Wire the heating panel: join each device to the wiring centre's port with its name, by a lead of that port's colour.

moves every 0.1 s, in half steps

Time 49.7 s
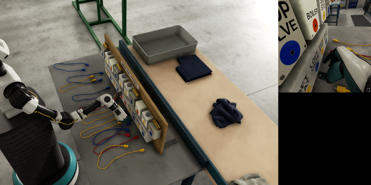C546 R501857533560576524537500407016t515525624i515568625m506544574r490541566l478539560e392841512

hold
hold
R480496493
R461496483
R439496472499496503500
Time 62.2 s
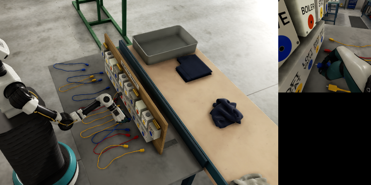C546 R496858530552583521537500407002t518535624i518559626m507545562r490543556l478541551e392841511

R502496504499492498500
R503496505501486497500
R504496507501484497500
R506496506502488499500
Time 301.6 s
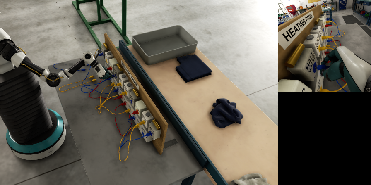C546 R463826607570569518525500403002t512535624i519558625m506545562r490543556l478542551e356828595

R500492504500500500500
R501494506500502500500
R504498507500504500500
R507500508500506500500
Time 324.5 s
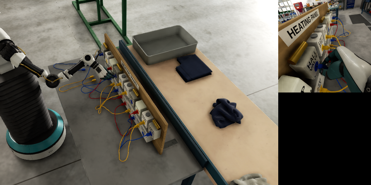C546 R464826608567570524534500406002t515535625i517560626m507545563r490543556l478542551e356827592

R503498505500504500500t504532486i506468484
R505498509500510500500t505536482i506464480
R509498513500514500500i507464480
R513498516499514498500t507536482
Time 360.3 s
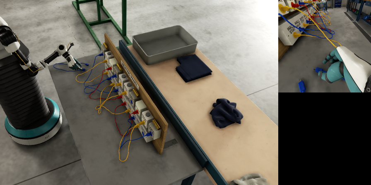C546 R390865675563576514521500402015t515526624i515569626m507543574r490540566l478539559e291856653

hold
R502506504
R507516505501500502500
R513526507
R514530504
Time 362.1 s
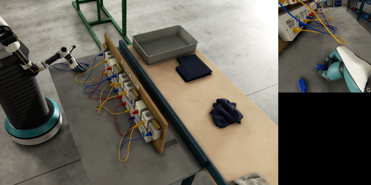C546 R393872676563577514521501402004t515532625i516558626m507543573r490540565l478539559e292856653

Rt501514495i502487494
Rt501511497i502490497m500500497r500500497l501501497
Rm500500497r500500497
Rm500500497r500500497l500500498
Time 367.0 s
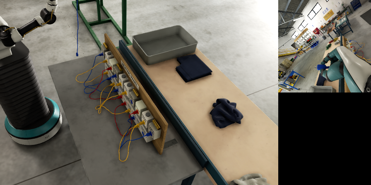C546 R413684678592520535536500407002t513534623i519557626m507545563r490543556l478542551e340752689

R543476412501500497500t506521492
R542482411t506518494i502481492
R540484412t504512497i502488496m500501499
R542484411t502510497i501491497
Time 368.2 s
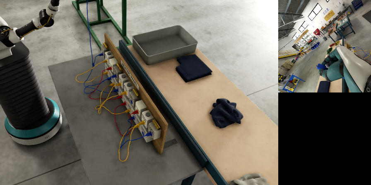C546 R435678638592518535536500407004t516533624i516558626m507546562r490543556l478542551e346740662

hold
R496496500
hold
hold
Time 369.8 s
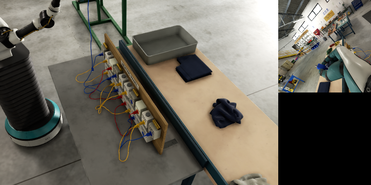C546 R437678633592518535536500407004t516533624i516558626m507546562r490543556l478542551e349740657

B494482500
B494479500
B493477500
B492474500
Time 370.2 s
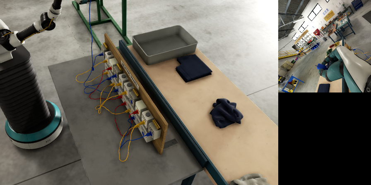C546 R441677626592518535536500407004t516533624i516558626m507546562r490543556l478542551e352740649

B492472501
B491470501
B491468500
B490466500
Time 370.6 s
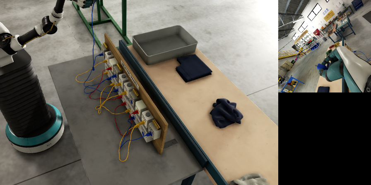C546 R446678614592518535536500407004t516533624i516558626m507546562r490543556l478542551e358740637

B490465500
B489463500
Rt500510497i501489496 B488461500
B487459500
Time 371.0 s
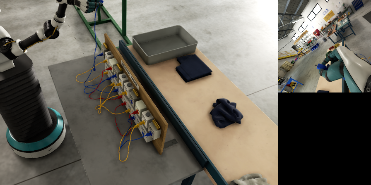C546 R453678600592518535536500407004t516533624i516558626m507546562r490543556l478542551e365740623

B487458501
B487456501
B487456500
B487455500
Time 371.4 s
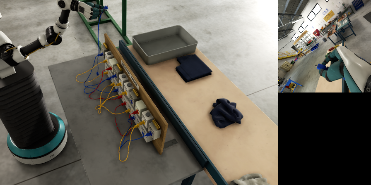C546 R461678582592518535536500407004t516533624i516558626m507546562r490543556l478542551e373740606

B486453500
B486452500
B486452500
B486451500
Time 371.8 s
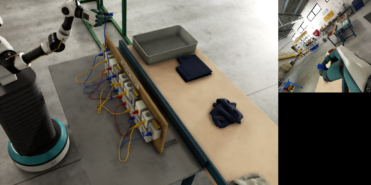C546 R470678564592518535536500407004t516533624i516558626m507546562r490543556l478542551e382740587

B485452501
B485451501
B485451500
B486450500
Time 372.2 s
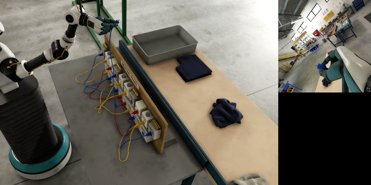C546 R479677545592518536536500407004t516533624i516558626m507546562r490543556l478542551e391740568

B486451500
B486451500
B485452500
B485452501
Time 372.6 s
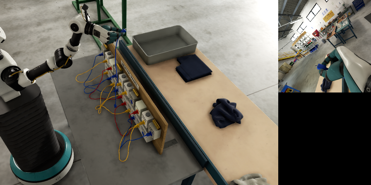C546 R489678526592518536536500407004t516533624i516558626m507546562r490543556l478542551e400740549

B486452501
B486453500
B486454500
B487455500
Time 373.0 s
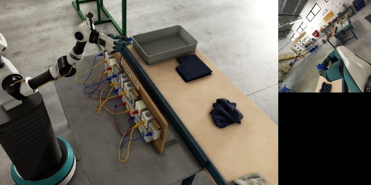C546 R497678508592518536536500407004t516533624i516558626m507546562r490543556l478542551e408740531

B488457500
B488458500
B488460501
B488462501
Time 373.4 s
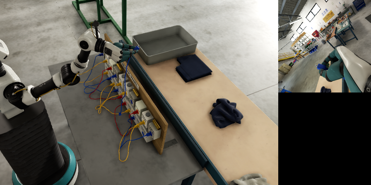C546 R505678491592518536536500407004t516533624i516558626m507546562r490543556l478542551e417740514

B489463500
B489464500
B490466500
B490468500
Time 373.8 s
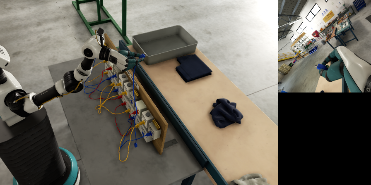C546 R512678477592518536537500407004t516533624i516558626m507546562r490543556l478542551e423740500

B491470500
B492472500
B493475500
B493477500
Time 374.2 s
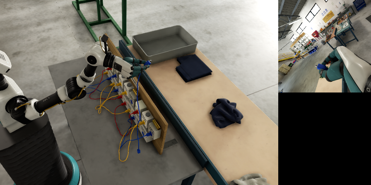C546 R517678466592518536537500407004t516533624i516558626m507546562r490543556l478542551e429740489

B494479501
B494481501
B495484500
B496486500
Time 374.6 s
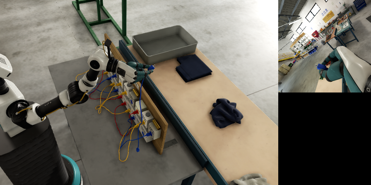C546 R521678459592518536537500407004t516533624i516558626m507546562r490543556l478542551e432740482

B497489500
B497492500
B498494500
hold
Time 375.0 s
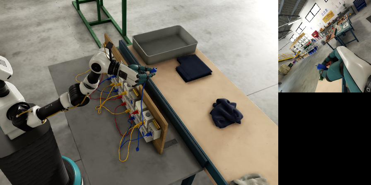C546 R523678455592518536537500407004t516533624i516558626m507546562r490543556l478542551e434740478

hold
hold
Rt500510497
hold
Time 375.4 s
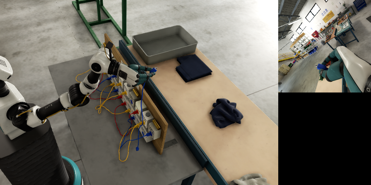C546 R523678455592518536537500407004t515533624i516558626m507546562r490543556l478542551e434740478

hold
hold
hold
hold
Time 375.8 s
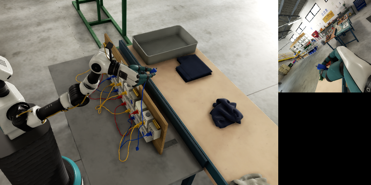C546 R523678455592518536537500407004t515533624i516558626m507546562r490543556l478542551e434740478

hold
R500512500
R504532500
R512558498499500503500
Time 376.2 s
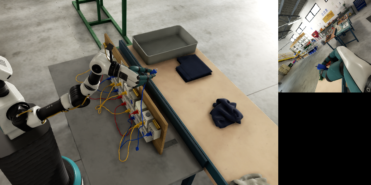C546 R523681455592518536537500407004t515533624i516558626m507546562r490543556l478542551e436743478

R517572498
R520582496497500504500
R520584498498498505500
R517586498498498505500
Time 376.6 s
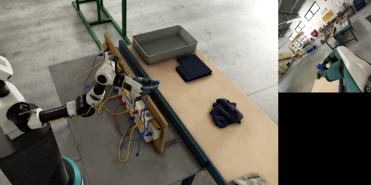C546 R528697454591520536537500407004t515533624i516558626m507546562r490543556l478542551e441759475

R512586498498500505500
R511588499497500506500
R508588498496500509500
R496588493497502511500
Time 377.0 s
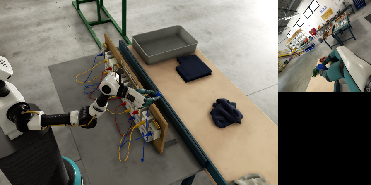C546 R531715454590525536537500407004t515533624i516558625m507546562r490543556l478542551e443776468

R481584490495504512500
R466580484495508512500t501511497i502488496
R456576483496510514500t501513496i503486495
R451574481496512514500t501516495i503483494
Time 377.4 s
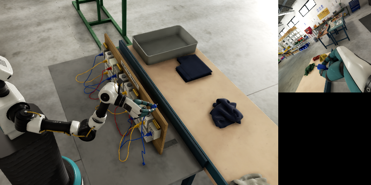C546 R526733451589533531532500405004t515533624i516558626m507546562r490543556l478542551e442791457

R448574481496514514500t502518494i503481492
R452574483496512514500t503520493i503480491
R457576487497510515500t503522492i504478490
R462580498495506516500
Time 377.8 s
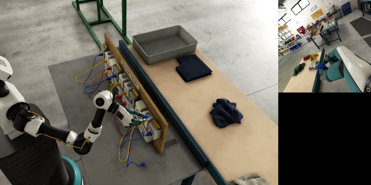C546 R517749447588542522524500403003t514533624i518557625m507546562r490543556l478542551e437800442

R471582505495504516500
R478584514495500516500t504523492i504479491
R485584522495498516500
R489584526496496518500
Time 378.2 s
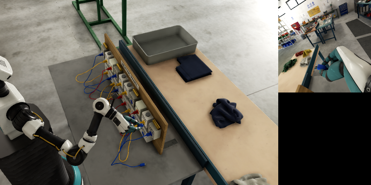C546 R513767449584551519523499403003t514533624i516557625m507546562r490543556l478542551e431805428

R493584529496494518500t504519493i503482492
R493582529495494516500t504517495i503484494
R493584529495494516500t503510497i502490497
R493586529496494518500
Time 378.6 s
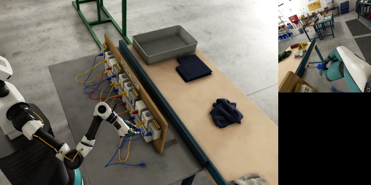C546 R511785454577561521527499404004t515533624i516558626m507546562r490543556l478542551e427810425

R491586530496494518500
R489582534497494515500t501510497
R485580538496494514500
R477574545497494511500
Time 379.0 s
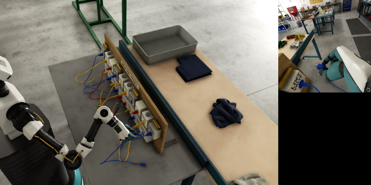C546 R509802460569569522531500405004t516533624i516558626m507546562r490543556l478542551e423820430

R472570552496492509500
R466564558498490508500
R463558561498490505500
R460554563499490503500
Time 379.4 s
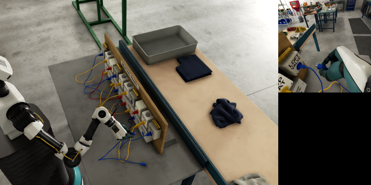C546 R503816471563573525536500407004t516533624i516558626m507546562r490543556l478542551e417832441

R461554565499490503500
R463556566497488504500
R469558565497488504500
R480564563499486503500
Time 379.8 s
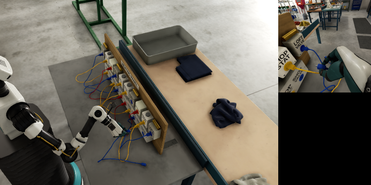C546 R496828484560575528543500410004t516533624i516558626m507546562r490543556l478542551e408843455

R492568559499486503500
R510572552499488503500
R526572543
R541572530500504500500
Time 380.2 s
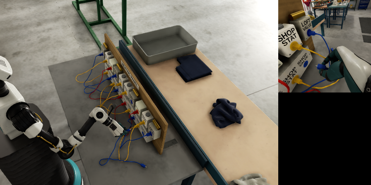C546 R497843494556577532550500413004t516533624i516558626m507546562r490543556l478542551e400848463

R551566518500512500500t502512496i502487495
R558558509500516500500t502514495i502484494
R553548505500516500500t501517495i503482493
R542532502502514499500t501519494i503480492
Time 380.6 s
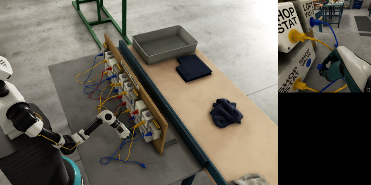C546 R508855497558577527542500409004t516533624i516558626m507546562r490543556l478542551e403846470

R530518500500510500500t502522492i504478490
R515504498t501515495i502484494
Rt501510497i502489496
R497496499
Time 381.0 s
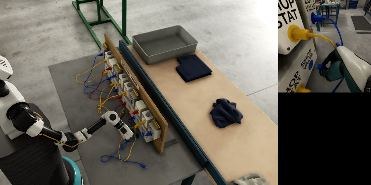C546 R513858497559577524538500407004t515533624i516558625m507546562r490543556l478542551e406844473

hold
hold
R502496504498502501500
R506496506497506504500
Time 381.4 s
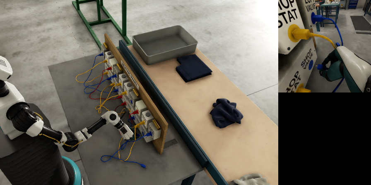C546 R513858497559577523537500407004t515533624i516558625m507546562r490543556l478542551e406844473

R508494507498506505500
R508494507499506507500
R508496507
R510496506
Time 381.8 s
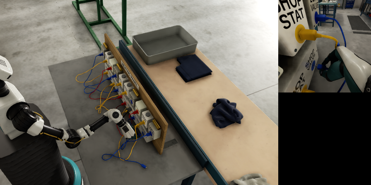C546 R515858498557580521534500406004t515533624i516558625m507546562r490543556l478542551e409841477

R507496505500502500500
R507494505499504498500
R506496506499506498500
R505496509499510498500
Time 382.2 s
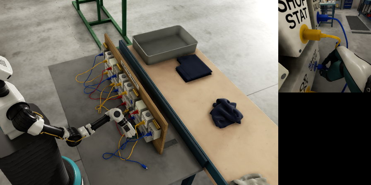C546 R517859499558579518531500405004t514533624i516558625m507546562r490543556l478542551e411839479

Rt502512497i502487496
Rt502514496i502485495
R501496502502500499500t503516495i503482494
Rt503518494i504480492
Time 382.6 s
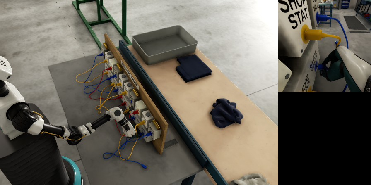C546 R517858499559579517528500404003t514533624i516558626m507546562r490543556l478542551e411838481

Rt503520493i504478491
R503496505500502500500t505530487i506468484m500499501
R508496510501506497500t505533484i504465480
R510496515501510497500t506534484i505464480
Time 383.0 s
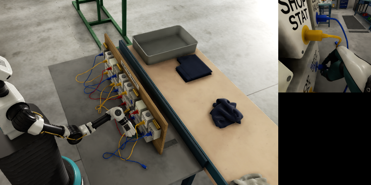C546 R518858499560579515525500403001t512535623i516558626m507545563r490543556l478542551e412837482

R513498516501510497500
R516498516502508499500
R517498518502504499500
R516500516t509533484i507462479
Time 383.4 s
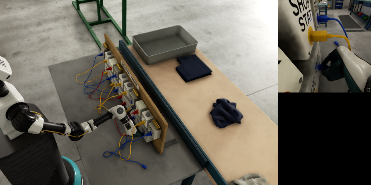C546 R520858501561579512519500402000t509537623i516559626m507545563r490543556l478542551e414833486

R510502515
hold
hold
hold
R504500507t506516494i503479492
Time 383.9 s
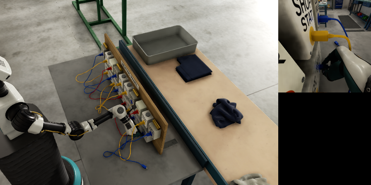C546 R520858501561579512519500402000t507538622i516560627m507545563r490543556l478542551e415833487

R501498502t501500500i500499500
R499498498t500498500i500502500
R498498496500494500500t500496500i500503499
R497498495500492500500t503489501i500509499m500500502r500499502l500499501
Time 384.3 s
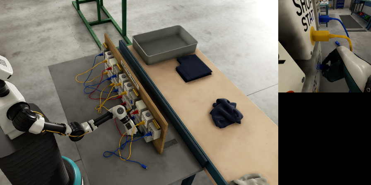C546 R520858501560579513522500402004t507535622i515563626m507545563r490543556l478542551e414834486

R494496494499490498500t506487501i500508498m500499505r500497504l501497503
R489492492499488498500t506493501i500504499m500499504r500499505l501498506
R481490490500486500500m499499507r500499503l500500504
R471486484502486499500t503501501i500498500m499500506r500500502l500500503
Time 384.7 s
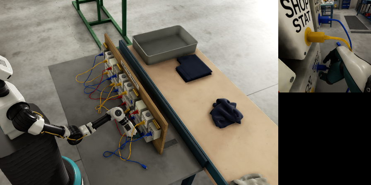C546 R518857499559578518530500404016t513525623i515569625m506543570r490541561l478540556e412837481

R459482479501488497500m500500505r500500502
R443478475501488497500r500500502l500500502
R429468475501486497500m500500502r500500502
R422446486503484496500r500500502l501500502
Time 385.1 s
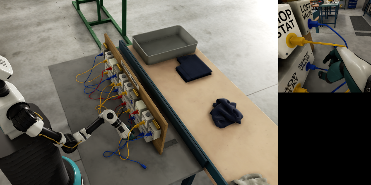C546 R507853495559577524538500408015t515526624i515568625m506543574r490541563l478540558e405845471

R421426498501488497500r500500502l501500501
R431406495r500500502
R449400482500500500500l500499501
R472402458499506498500r500499501
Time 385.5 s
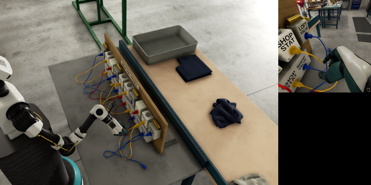C546 R495835492559576527542500409015t515526624i515568625m506543574r490541565l478539559e402847467

R492414436501512497500
R514438414501516497500
R531460403501518497500
R542478397501518497500
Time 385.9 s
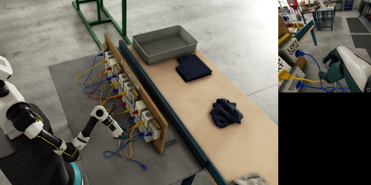C546 R499825475563575521532500405015t515526624i515568625m506543574r490540566l478539560e411841453

R547490399503520496500
R549506402502522495500
R547524410500524496500
R539552426500526496500
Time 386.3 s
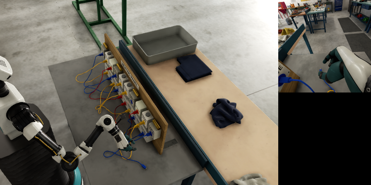C546 R509828456567573512517500401015t515526624i515568625m506543574r490540566l478539560e416831433

R534576445501528497500
R528598464500528500500
R525604479499528503500
R524606494498530505500
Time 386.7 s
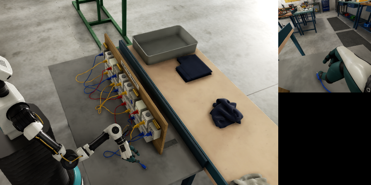C546 R515847448568574499498500400015t515526624i515568625m506543574r490540566l478539560e414835439

R523602505500530509500
R521582513501528506500
R518556515500526504500
R511532512500520500500
